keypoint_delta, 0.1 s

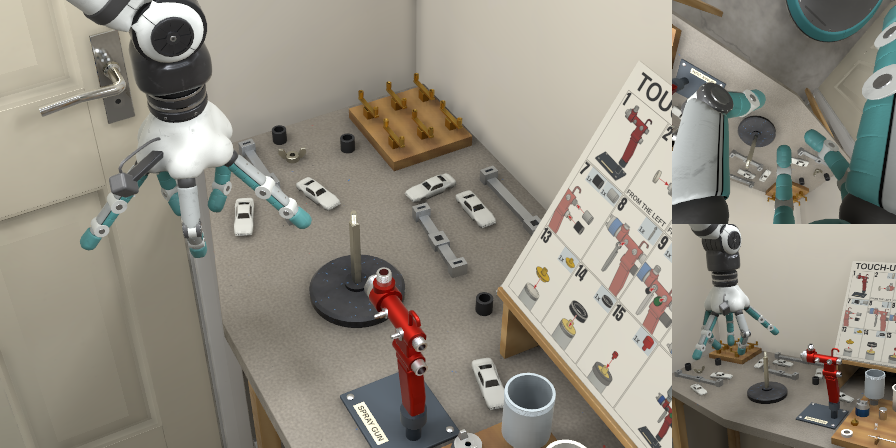R -186 794 922, 0 100 0, -10 0 100, 56, tips 0 -44 147, 113 -37 129, 19 26 147, -19 26 147, -113 -37 129. Base. Camera 1030, -3 66 75, 100 4 0

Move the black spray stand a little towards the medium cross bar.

R502501501497500516500500485t500511499i500500500m496495499r504495499l500500500 B531506500
